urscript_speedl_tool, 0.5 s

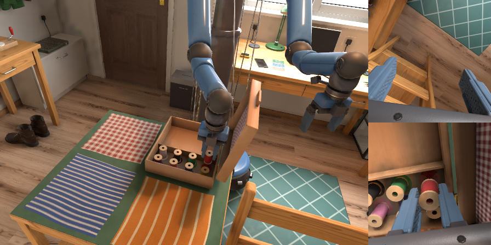R 137 604 595, 0 100 0, 96 0 -27, 29. L 487 470 618, 0 100 0, 99 0 13, 94. Base. Camera 1465, 5 62 79, 100 -8 0

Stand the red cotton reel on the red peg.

speedl(in_tool([0.000, 0.000, 0.025, 0.00, 0.00, 0.00]), a=5) # right
rq_move(207) # right
speedl(in_tool([0.000, 0.000, 0.000, 0.00, 0.00, 0.00]), a=5) # left
rq_move(0) # left
set_base([0.000, 0.000, 0.000])
